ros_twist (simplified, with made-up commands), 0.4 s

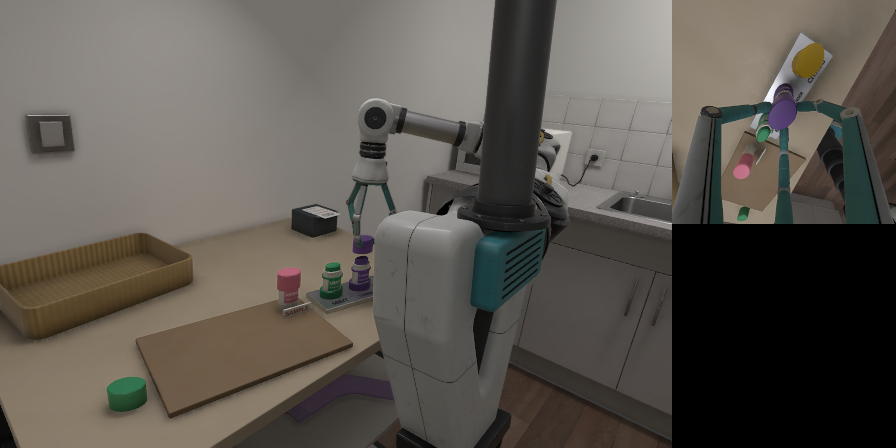R 430 -342 141, 0 0 -100, -98 21 0, 39, tips 0 -26 198, 22 13 199, -22 13 199. Camera -140 418 497, 62 -71 -32, -74 -67 6

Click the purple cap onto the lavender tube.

twist: {linear: {x: -0.002, y: 0.000, z: -0.023}, angular: {x: 0.00, y: 0.00, z: 0.00}}
gripper: {position: 0.024}
thumb: {thumb_x: 0.000, thumb_y: 0.000, thumb_z: 0.000}
index: {index_x: 0.000, index_y: 0.000, index_z: 0.000}
middle: {middle_x: 0.000, middle_y: 0.000, middle_z: 0.000}
